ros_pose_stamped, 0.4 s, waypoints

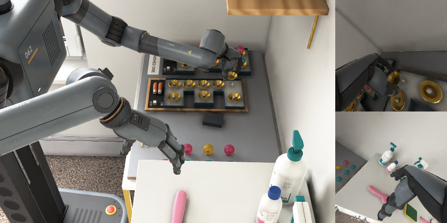R 449 -241 1163, -1 -1 -100, 100 1 -1, 96, tips 17 -13 122, 29 106 123, 6 107 125, -18 107 121. L 613 406 858, 0 0 -100, -56 -83 0, 26, tips 17 -17 123, 26 -76 125, 6 -44 73, -13 -40 65. Camera 586 -766 1850, -13 68 -72, 99 15 -3
right_pose: {position: {x: 0.4494, y: -0.2408, z: 1.1625}, orientation: {x: -0.705, y: -0.709, z: 0.007, w: 0.001}}
right_gripper: {position: 0.0960}
right_thumb: {thumb_x: 0.0169, thumb_y: -0.0127, thumb_z: 0.1219}
right_index: {index_x: 0.0291, index_y: 0.1060, index_z: 0.1235}
right_middle: {middle_x: 0.0056, middle_y: 0.1071, middle_z: 0.1246}
right_ring: {ring_x: -0.0180, ring_y: 0.1069, ring_z: 0.1211}
left_pose: {position: {x: 0.6133, y: 0.4060, z: 0.8579}, orientation: {x: 0.956, y: -0.292, z: -0.001, w: 0.001}}
left_gripper: {position: 0.0263}
left_thumb: {thumb_x: 0.0171, thumb_y: -0.0171, thumb_z: 0.1234}
left_index: {index_x: 0.0262, index_y: -0.0759, index_z: 0.1248}
left_middle: {middle_x: 0.0056, middle_y: -0.0439, middle_z: 0.0732}
left_ring: {ring_x: -0.0131, ring_y: -0.0402, ring_z: 0.0653}

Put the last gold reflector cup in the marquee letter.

right_pose: {position: {x: 0.4493, y: -0.2409, z: 1.1625}, orientation: {x: -0.704, y: -0.710, z: 0.007, w: 0.001}}
right_thumb: {thumb_x: 0.0168, thumb_y: -0.0127, thumb_z: 0.1219}
right_index: {index_x: 0.0291, index_y: 0.1059, index_z: 0.1235}
right_middle: {middle_x: 0.0056, middle_y: 0.1070, middle_z: 0.1246}
right_ring: {ring_x: -0.0180, ring_y: 0.1068, ring_z: 0.1211}
left_pose: {position: {x: 0.6163, y: 0.4015, z: 0.8554}, orientation: {x: 0.956, y: -0.293, z: -0.003, w: 0.001}}
left_gripper: {position: 0.0243}
left_thumb: {thumb_x: 0.0172, thumb_y: -0.0181, thumb_z: 0.1233}
left_index: {index_x: 0.0262, index_y: -0.0745, index_z: 0.1243}
left_middle: {middle_x: 0.0056, middle_y: -0.0439, middle_z: 0.0738}
left_ring: {ring_x: -0.0131, ring_y: -0.0402, ring_z: 0.0659}
